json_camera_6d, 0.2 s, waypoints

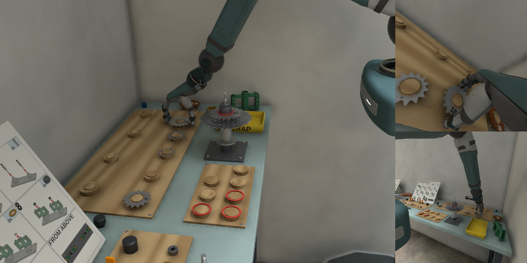R -58 -37 1260, 4 90 44, -88 -17 44, 76, tips 15 1 125, 24 93 126, 7 91 125. Base. Camera 533, -5 -90 -44
{"arm": {"position": [-0.058, -0.037, 1.260], "rotation": [-0.471, 0.409, -0.782, -0.881, -0.174, 0.440], "gripper": 0.076, "thumb": [0.015, 0.001, 0.125], "index": [0.024, 0.093, 0.126], "middle": [0.007, 0.091, 0.125]}, "base": [0.000, 0.000, 0.000]}

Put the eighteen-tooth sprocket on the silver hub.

{"arm": {"position": [-0.058, -0.038, 1.259], "rotation": [-0.471, 0.409, -0.782, -0.881, -0.174, 0.440], "gripper": 0.058, "thumb": [0.015, 0.009, 0.125], "index": [0.023, 0.088, 0.126], "middle": [0.007, 0.089, 0.125]}, "base": [0.000, 0.000, 0.000]}
